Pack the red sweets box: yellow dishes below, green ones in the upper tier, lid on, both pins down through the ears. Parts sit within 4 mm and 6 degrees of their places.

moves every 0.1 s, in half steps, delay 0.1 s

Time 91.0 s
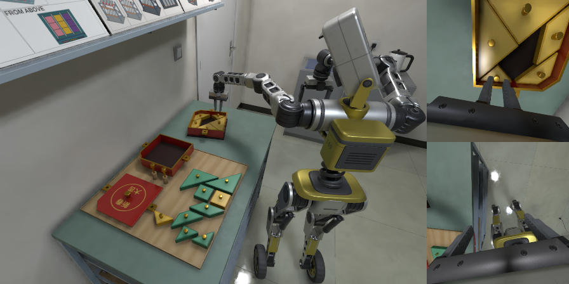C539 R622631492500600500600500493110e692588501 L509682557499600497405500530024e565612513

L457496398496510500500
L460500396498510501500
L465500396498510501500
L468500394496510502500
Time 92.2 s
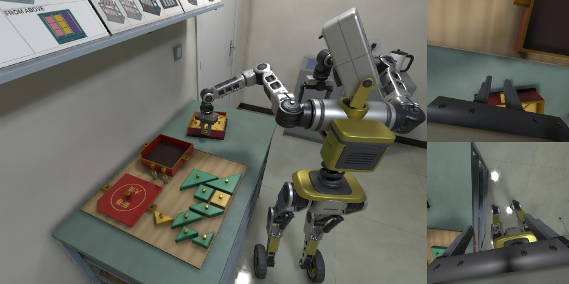C539 R622631492500600500600500493110e692588501 L492681489496600493413500549027e559602511

L501500395498510501500
L503500396498510501500
L506500397496508502500
L510500400496508502500
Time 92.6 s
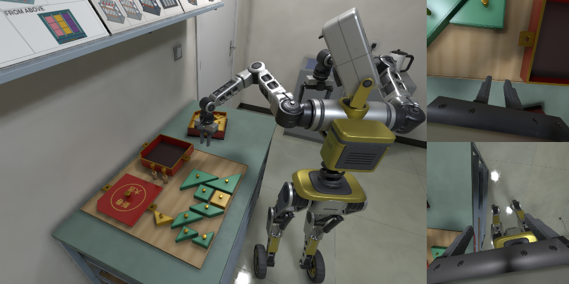C539 R622631492500600500600500493110e692588501 L492681467494599492417500556027e550600508

L512500400498510501500
L515500401498510501500
L517500405498510501500
L521500407498510501500
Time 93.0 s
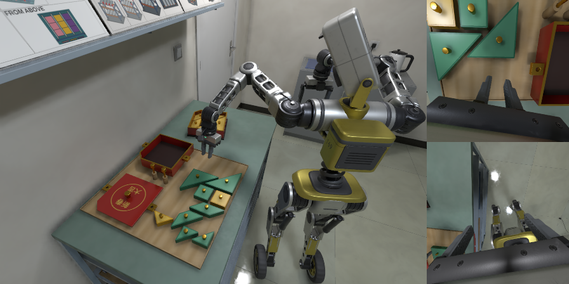C539 R622631492500600500600500493110e692588501 L495681445492599491421500561027e539599502

L522500409496510502500
L523500411496510502500
L526500413498510501500
L529500414498510501500
